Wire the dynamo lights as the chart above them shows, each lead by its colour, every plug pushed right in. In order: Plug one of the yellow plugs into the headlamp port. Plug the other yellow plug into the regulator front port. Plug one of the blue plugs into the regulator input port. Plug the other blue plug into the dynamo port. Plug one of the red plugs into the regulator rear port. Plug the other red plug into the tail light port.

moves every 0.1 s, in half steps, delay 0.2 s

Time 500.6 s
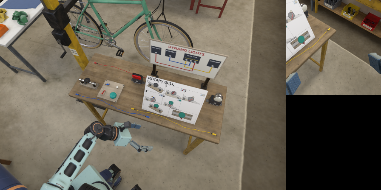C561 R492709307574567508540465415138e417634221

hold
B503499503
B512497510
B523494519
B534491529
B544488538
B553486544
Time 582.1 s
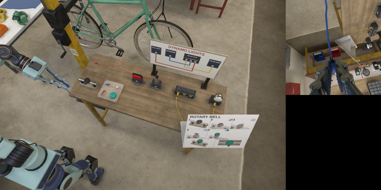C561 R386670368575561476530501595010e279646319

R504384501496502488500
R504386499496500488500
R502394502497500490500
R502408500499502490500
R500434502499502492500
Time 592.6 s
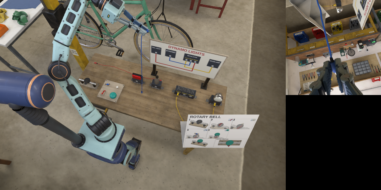C561 R491626409582550473531500595010e397642367

hold
hold
hold
hold
hold
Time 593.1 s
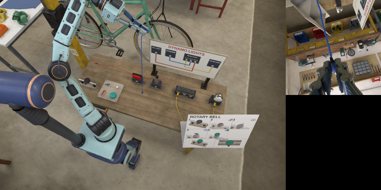C561 R491626409582550473531500595010e397642367

hold
hold
hold
hold
hold
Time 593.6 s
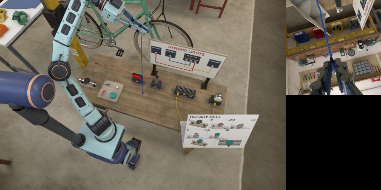C561 R491626409582550473531500595010e397642367

hold
hold
hold
hold
hold
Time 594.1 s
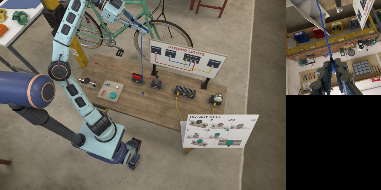C561 R491626409582550473531500595010e397642367

hold
hold
hold
hold
hold
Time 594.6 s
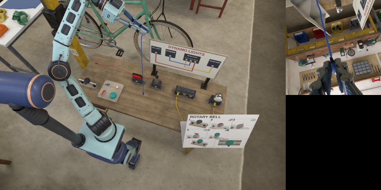C561 R491626409582550473531500595010e397642367

hold
hold
hold
hold
hold
hold
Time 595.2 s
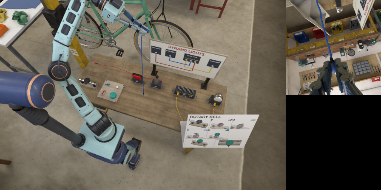C561 R491626409582550473531500595010e397642367

R486516504
R473534508500500502500
R463540509
R465542509500500502500
R465546509501500504500
R467546508
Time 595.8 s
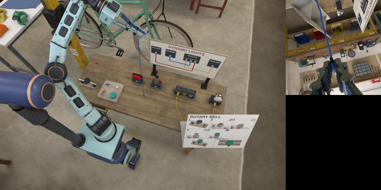C561 R485633411582551473531500595010e389645365

R475548507501500504500
R489554506502498504500
R512562502503498506500
R530564498503500506500
R544562496501500508500
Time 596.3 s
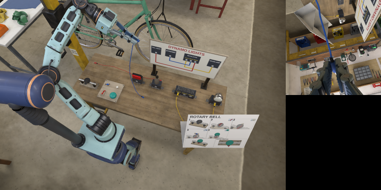C561 R479647413581553474530500595010e382647362

R550562496501500508500
R550560496503500506500
R550560496503498506500
R548562494503498506500
R547562492503498506500
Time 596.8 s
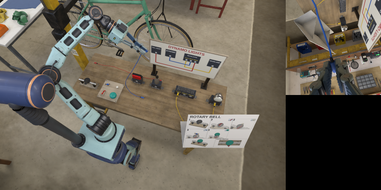C561 R492664412577558474531501595010e385646364

R547566492503496508500
R550570494503492510500
R551574491504488512500
R551578491502484512500
R553580489502482512500
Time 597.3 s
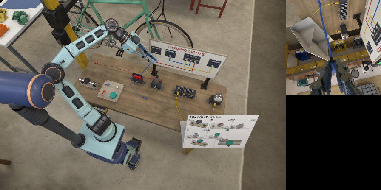C561 R505682410574564478528501596010e391643364

R551580489504484514500
R551580487504484514500
R551580489504484514500
R551582489504484514500
R551582487502484514500
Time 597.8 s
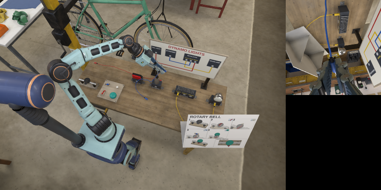C561 R520704406568573490514502599010e404638363

R547580488502482514500
R545578488502480514500
R545576488500472514500
R541570489498464514500
R539568487496458515500e577498490
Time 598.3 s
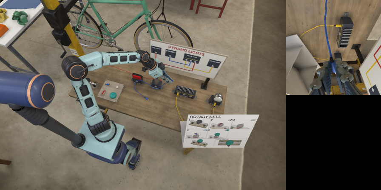C561 R533727403558581500497502600010e424635363

R538568485494456515500e579508500
R537568487494458515500e583512499
R537564487494460515500e586514493
R536566485494458515500e594520492
R536568485496456515500e595528490
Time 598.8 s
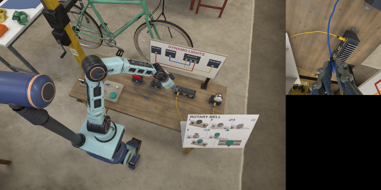C561 R543746399543589514461504592010e446637362

R534568485494454517500
R532566486494452517500
R532566486494452513500
R532566484493454509500
R528562486493454505500
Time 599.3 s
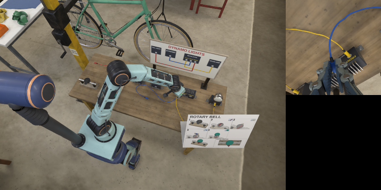C561 R553765395521595522426501567010e471648361

R525558491494454503500
R523552505496466502500
R521546522498482502500
R516538532498492500500
R512526533
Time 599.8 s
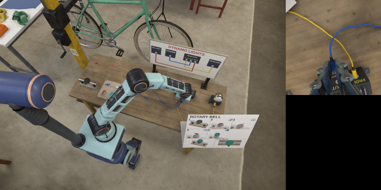C561 R560780394508597522407499536010e487661361

R509512521
R505504507
hold
hold
R498500500
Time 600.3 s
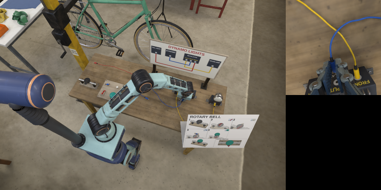C561 R563786399508597522406500534010e489665364

hold
hold
R505500507
R510498517
R513500521500498500500
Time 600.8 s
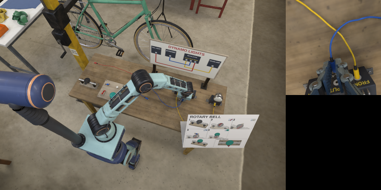C561 R563785400508597522406500534010e489665364

R512500519
R508502515
R506502513
R504504514502500498500
R504506514
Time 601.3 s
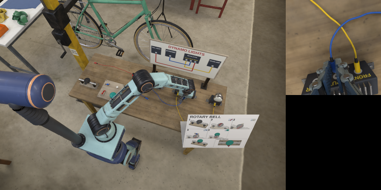C561 R565786404507597522406500533010e491668366

R504502514
R507498519
R510496529500500500500
R513496537
R513496535
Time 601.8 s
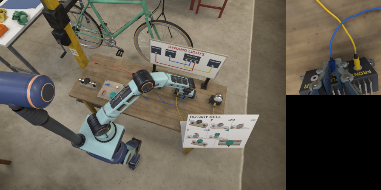C561 R566786407507597522406500533010e491671368

hold
R506498517
R503498510
R501498510
R501498510
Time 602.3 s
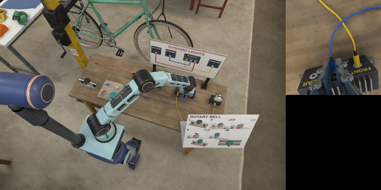C561 R567786408507598521406500533010e491671368

hold
hold
R501498506502500500518
R498496500
R495478495
R490458487502502500500
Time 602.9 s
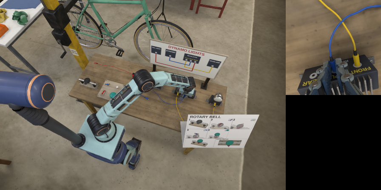C561 R566786408508597522406500534020e491670368

R474450485502514498500
R454456486500530498500
R436462490500540498500
R430468491500544500500
R426472489500546500500
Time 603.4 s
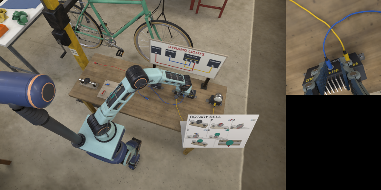C561 R557774405514597521414501551028e479657367

R424474490500548498500
R421478494500548498500
R421484498500548500500e416470521
R426492502500546500500e421482526
R426496507500546500500
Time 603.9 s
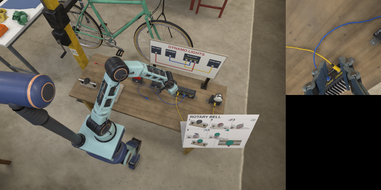C561 R536768403523596514445501583028e457644369

R427502509500546500500
R431506511500546498500
R431510513498546498500
R429512515500546500500
R426516518500548500500
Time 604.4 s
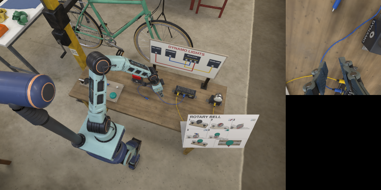C561 R516769405528596503485501599028e436643377

R426518520500548498500
R426520520500548498500
R426520520500548498500
R434522517500548498500
R443528513500544500500
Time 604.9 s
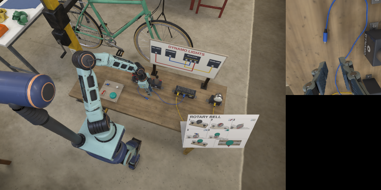C561 R496773411528596491529500596028e415651387

R467542506500528500500
R490552499
R501550496
R507536495
R506520497
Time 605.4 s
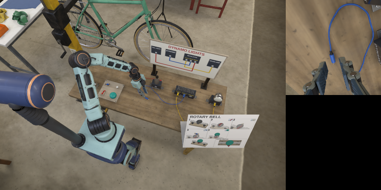C561 R488785412526595485549501587028e409660395

hold
hold
hold
hold
R502512498502504500500
R501524496502506500500
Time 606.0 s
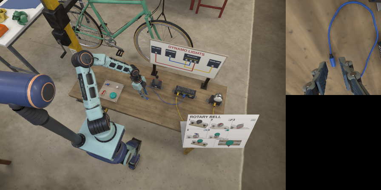C561 R489787412526596485549500587028e411661396

R503526496500506502500
R504520498
R506516497502502500500
R506512497
R504506498500500500500
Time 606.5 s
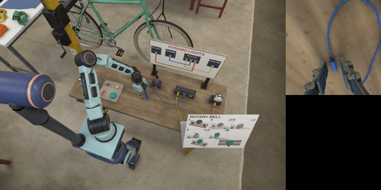C561 R490793411525596485553500585028e414664399

hold
R500502500
R500502500500500500490
R500502500500500500490
R500502500500500500490
R500502500500500500479
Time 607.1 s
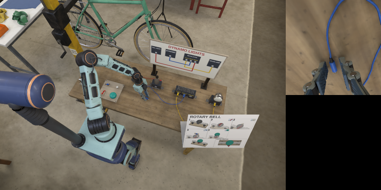C561 R490794410525596485553500585026e415664400

hold
R500500500
hold
hold
R500498500
